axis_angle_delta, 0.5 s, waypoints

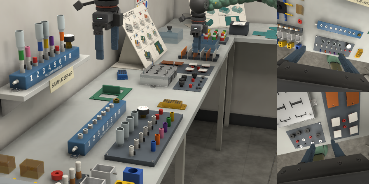R 579 -290 139, 0 1 -100, -2 -100 -1, 52. L 693 556 329, 0 0 -100, 0 -100 0, 110. Base. Camera 195 1803 678, 29 -90 -34, -95 -31 0

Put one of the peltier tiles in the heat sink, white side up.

right position: -2.0 -8.1 -9.6; rotation: -0.24 0.20 -0.95 0.6
left position: 0.0 -0.1 0.0; rotation: 0.98 -0.20 0.06 0.1
base: 0.0 0.0 0.0
